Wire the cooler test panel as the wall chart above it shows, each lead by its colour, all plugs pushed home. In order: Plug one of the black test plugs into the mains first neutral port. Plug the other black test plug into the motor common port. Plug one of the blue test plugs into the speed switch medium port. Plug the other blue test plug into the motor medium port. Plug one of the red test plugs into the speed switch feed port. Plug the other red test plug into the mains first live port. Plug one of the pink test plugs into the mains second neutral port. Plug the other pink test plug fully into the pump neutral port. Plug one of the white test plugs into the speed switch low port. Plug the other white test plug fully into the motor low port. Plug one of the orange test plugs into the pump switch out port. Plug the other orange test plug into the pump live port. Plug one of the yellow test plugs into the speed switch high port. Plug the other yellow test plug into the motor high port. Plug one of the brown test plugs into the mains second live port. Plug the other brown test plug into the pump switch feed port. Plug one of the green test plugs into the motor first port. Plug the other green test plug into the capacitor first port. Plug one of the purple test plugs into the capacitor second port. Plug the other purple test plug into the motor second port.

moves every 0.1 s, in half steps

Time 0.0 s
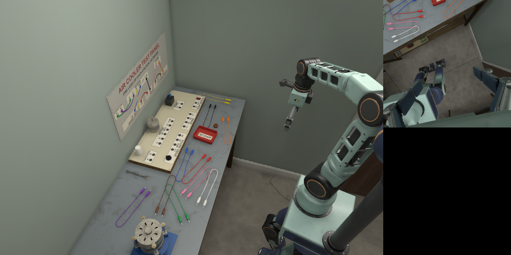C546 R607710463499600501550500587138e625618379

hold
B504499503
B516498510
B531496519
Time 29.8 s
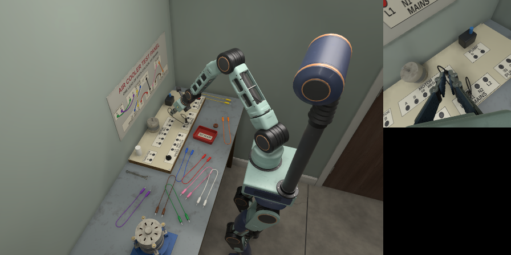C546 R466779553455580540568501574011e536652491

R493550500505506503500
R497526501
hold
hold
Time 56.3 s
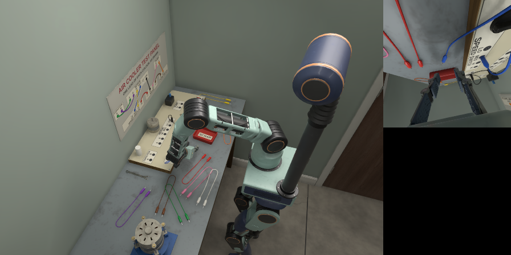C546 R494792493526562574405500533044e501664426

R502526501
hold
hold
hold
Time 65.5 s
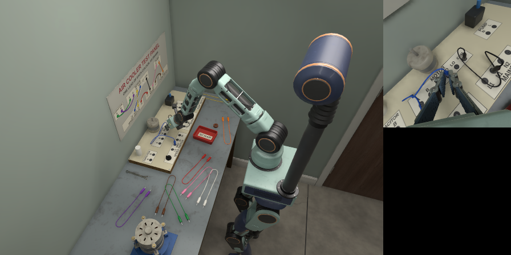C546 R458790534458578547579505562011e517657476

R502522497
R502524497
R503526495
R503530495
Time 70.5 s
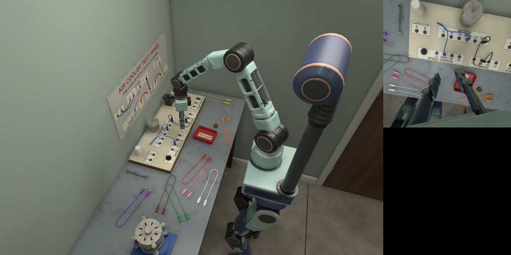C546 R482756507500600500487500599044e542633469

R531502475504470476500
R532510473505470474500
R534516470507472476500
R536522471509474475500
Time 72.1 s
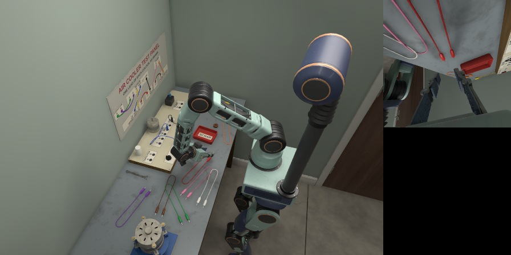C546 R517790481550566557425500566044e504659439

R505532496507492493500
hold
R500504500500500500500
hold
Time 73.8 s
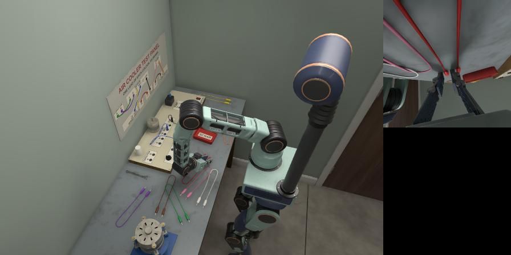C546 R516803480549561562421500562022e496674434

hold
hold
hold
hold
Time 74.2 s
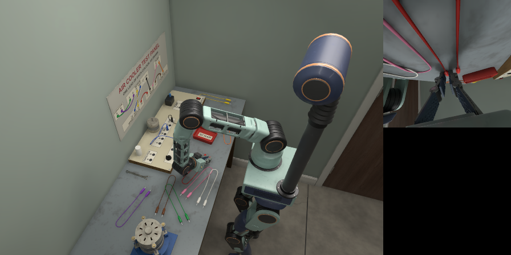C546 R516803480549562562421500562011e497673434

hold
R501502498500500500500
hold
hold
R501478498
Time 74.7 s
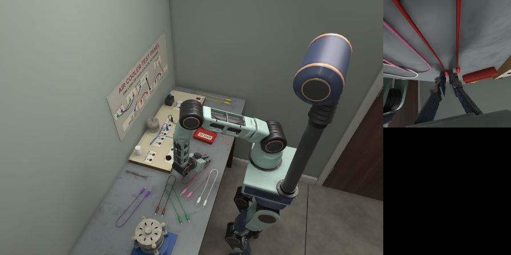C546 R516803480549562562421500562011e496674434

R500452500
R497426508495502504500
R496414514490504508500
R495414523484508513500
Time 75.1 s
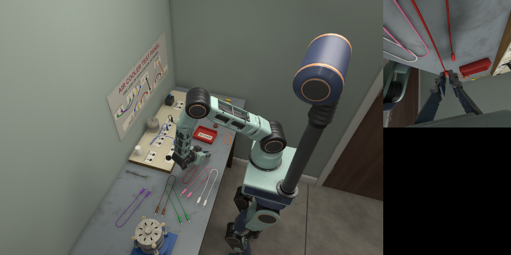C546 R515789481547566559422500562011e505658438

R490420529479510517500
R488426533475510519500
R488432536474510521500
R487440534476512522500
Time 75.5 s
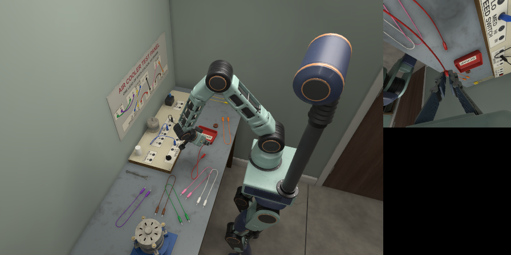C546 R513772488539582542427500568011e525637449

R484448535477512523500
R480456534476512525500
R480464534475510524500
R476474537476510525500
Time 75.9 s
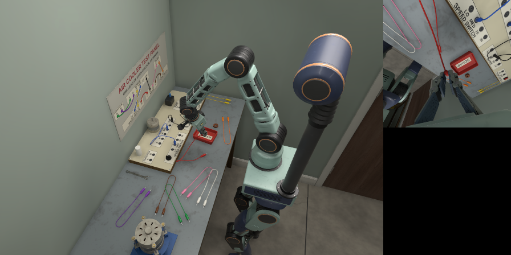C546 R509762495526594523433501574011e542629457

R471484536478510526500
R468492537478510526500
R467498536477510528500
R466506537478512529500
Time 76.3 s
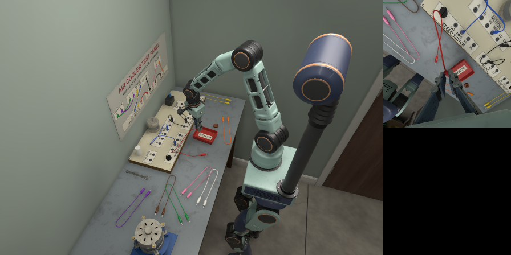C546 R503760503508600505438501579011e549628465

R463514538480512530500
R460518538480510530500
R460518538480510530500
R462518539480512530500
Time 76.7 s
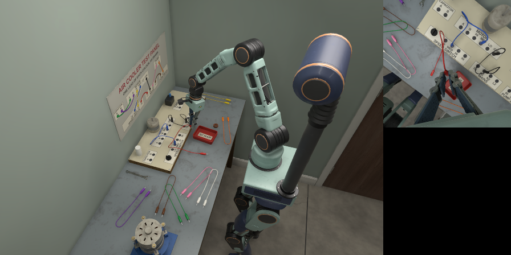C546 R494763512487599490445501583011e553633479

R460518538482512531500
R460518538483510532500
R461520537485510531500
R462534535485512531500
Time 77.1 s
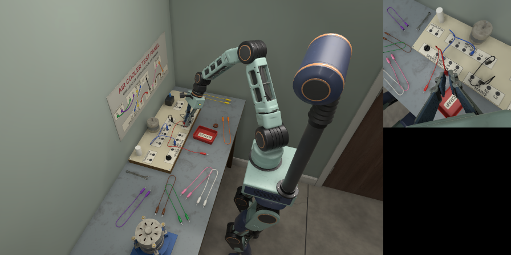C546 R486767520464591480452501588011e560643494

R466548530486512529500
R471564522489508524500
R480572513492506519500
R486566503495504511500
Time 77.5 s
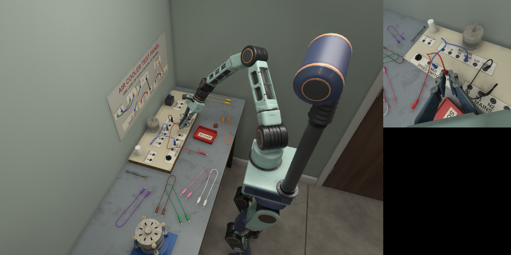C546 R480780526447581475457501590011e567659510

R493550500498502506500
R497526498501502503500
hold
hold
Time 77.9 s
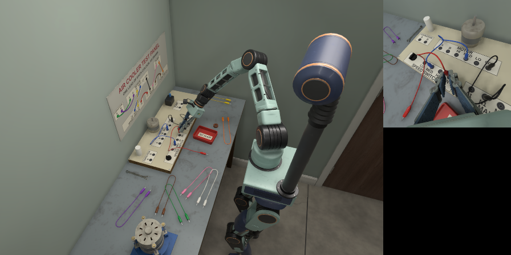C546 R479787526444579475459500591011e568666514

hold
R500506500
R501510503
R502510504
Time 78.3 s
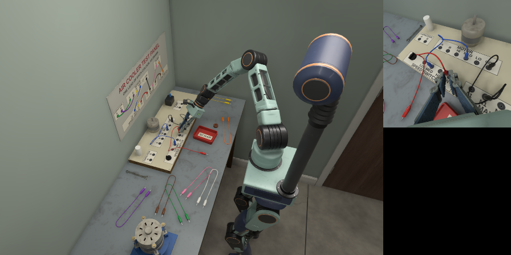C546 R479788526444579475459500591011e568666515

R502510504
R502512501
R500512500
R500510500
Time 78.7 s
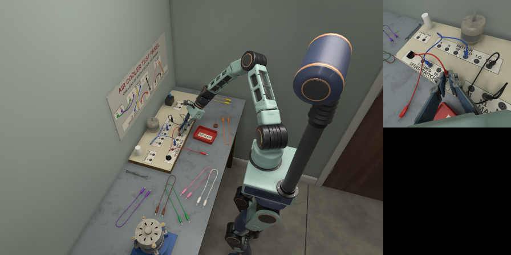C546 R479790527444579475459500591011e568668516

R500510500
hold
hold
hold
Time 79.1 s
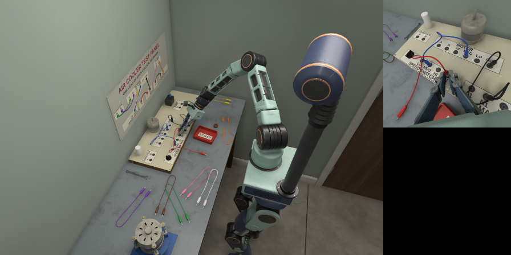C546 R479791527444579475459500591011e568669516

hold
R502510501
R503516499
R503520502500500500500
R503520502
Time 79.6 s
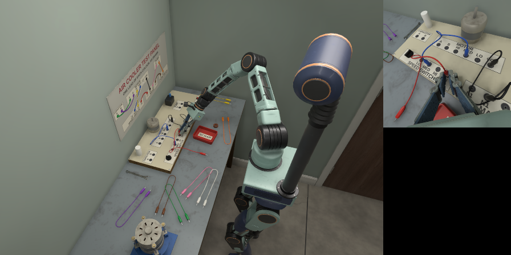C546 R479793527443578474458500591011e569671517

R505524503
R506526502
R506524502501500496500
R506524502
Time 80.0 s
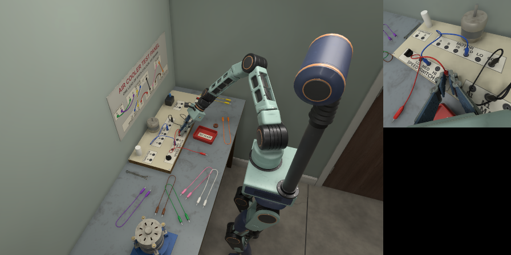C546 R479794527443578474458500591011e569673518

hold
R503524502
R502522501
hold
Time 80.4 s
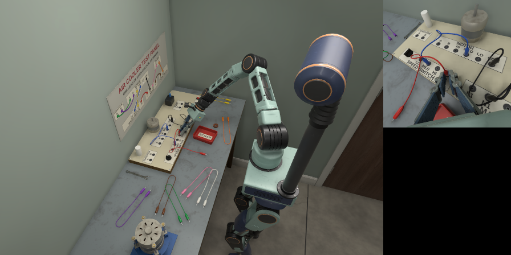C546 R479795527443577473458500591011e569674518

hold
R504520501
R503512499
R500502500
R500498500
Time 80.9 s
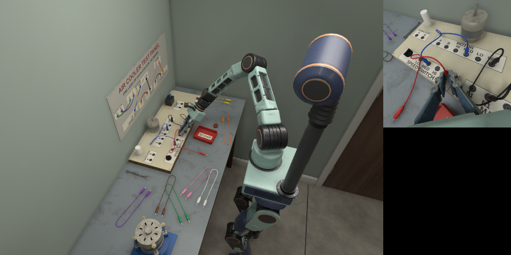C546 R479794527443578474458500591011e569673518

R500494500
hold
hold
hold
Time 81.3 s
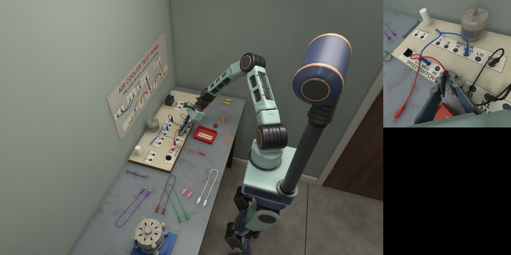C546 R479794527445579474458500591011e568672517

hold
hold
hold
hold
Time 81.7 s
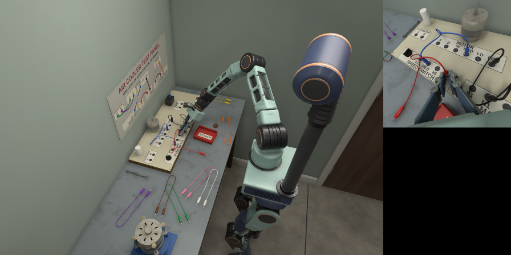C546 R479794527445579474458500591011e568672517

hold
hold
hold
hold
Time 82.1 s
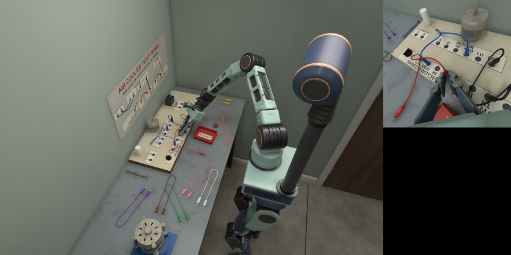C546 R479794527445579474458501591011e568672517

hold
hold
hold
hold
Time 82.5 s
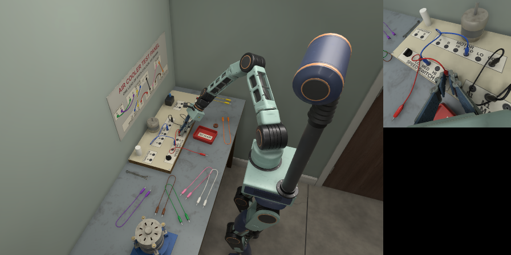C546 R479794527445579474458501591011e567671517

hold
hold
R500494500499500502511
hold
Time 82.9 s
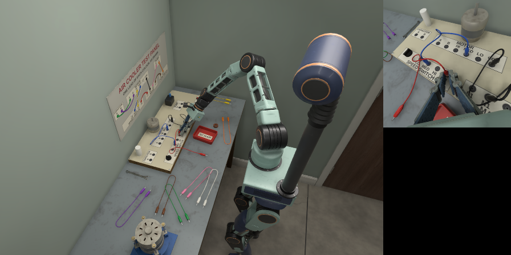C546 R479794527444579474458501591014e567671517

R504500501
hold
R503490499
R506466502
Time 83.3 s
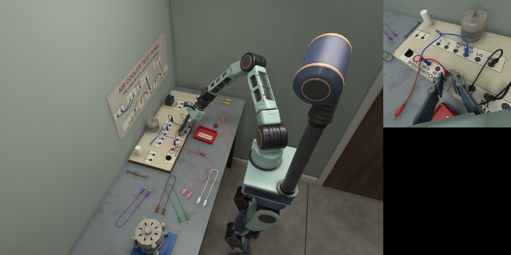C546 R479793527444579474458501591022e568671517

R511442505
R514428504
R517422507501500498500
R521420512503500495500
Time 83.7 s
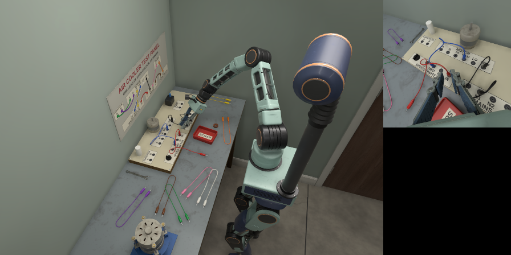C546 R482778528444579475459500591022e571659511

R529422517504502486500
R542428528508504477500
R549432535511506469522
R552436537513506466500
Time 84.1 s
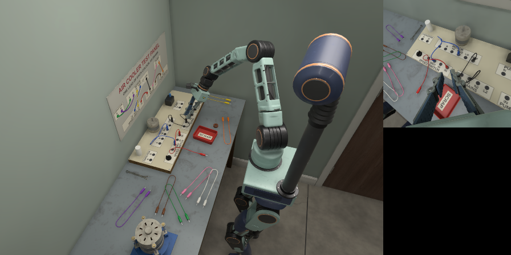C546 R491762533456588481462500592024e568644498

R552442534513506466500
R551450529513508466500
R544460520513510463500
R539474507513512463500
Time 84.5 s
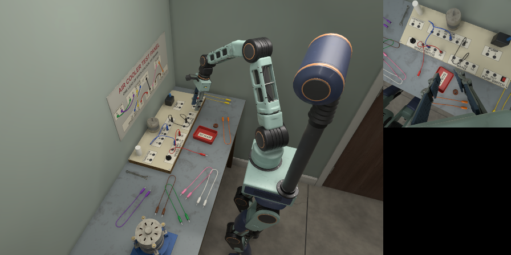C546 R502750539479598492468500595044e561635486

R532488495512512464500
R527500484509514465500
R519512474509516465500
R513522466508516467500
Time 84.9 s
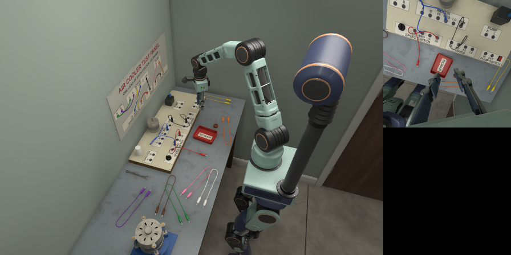C546 R507749536504600501478500598044e553633479

R513532456506516466500
R510540449503518466500
R504548443503520466500
R500552438502520468500
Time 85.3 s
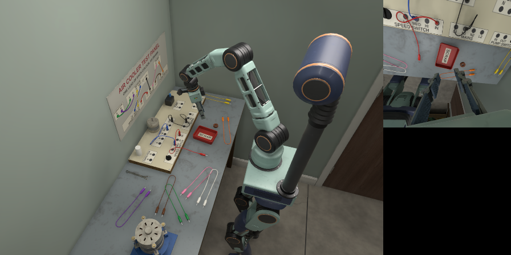C546 R509758525529596502492501600044e540638476

R498554434502520468500
R498556434499520468500
R497556433498520470500
R499556432497520469500
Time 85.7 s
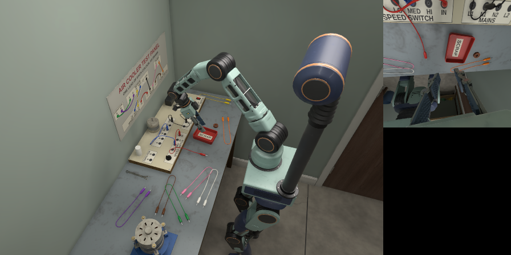C546 R509770511550586496508500600044e525649476

R499556432497520469500
R497558436495520471500
R497560443493520471500
R499566454493518471500
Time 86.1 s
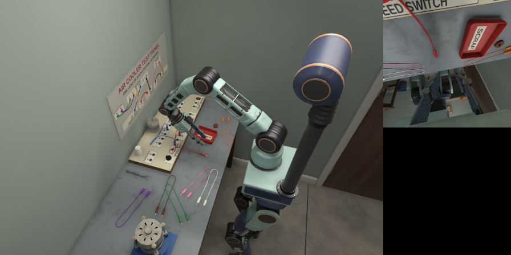C546 R508782497568572484523500597044e511667477

R501564469494516477500
R500554486496512485500
R501534496497508491500
R500516500
